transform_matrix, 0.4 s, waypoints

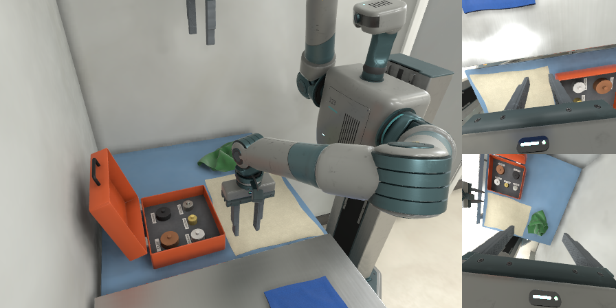R 503 -278 514, 0 0 -100, 9 -100 0, 128. L 525 141 95, -1 0 -100, 100 -7 -1, 50. Base. Camera 800 660 749, -33 -75 -57, -92 39 2
right matrix: 0.996 0.087 0.001 0.503 0.087 -0.996 -0.002 -0.278 0.001 0.002 -1.000 0.514; gripper: 0.128
left matrix: 0.073 0.997 -0.006 0.525 0.997 -0.073 0.003 0.141 0.002 -0.006 -1.000 0.095; gripper: 0.050
base: 0.000 0.000 0.000

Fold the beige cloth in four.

right matrix: 0.996 0.087 0.001 0.503 0.087 -0.996 -0.001 -0.278 0.001 0.001 -1.000 0.514
left matrix: 0.103 0.995 0.001 0.555 0.995 -0.103 -0.001 0.094 -0.001 0.001 -1.000 0.094
base: -0.021 0.021 0.026
